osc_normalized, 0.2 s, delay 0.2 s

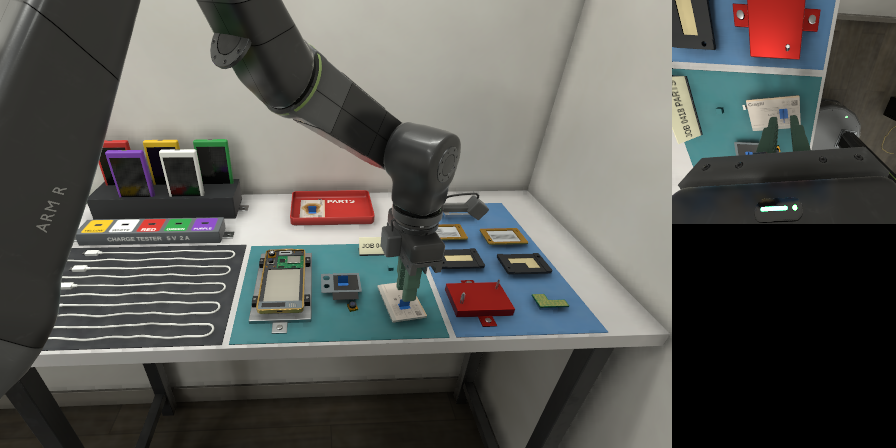R 445 -408 52, 0 0 -100, -97 -26 0, 17. Base. Camera -37 -327 472, 84 6 -53, 7 -100 1

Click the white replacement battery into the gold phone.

[-0.002, -0.004, -0.044, 0.000, 0.000, 0.000, 0.69, 0.000, 0.000, 0.000]
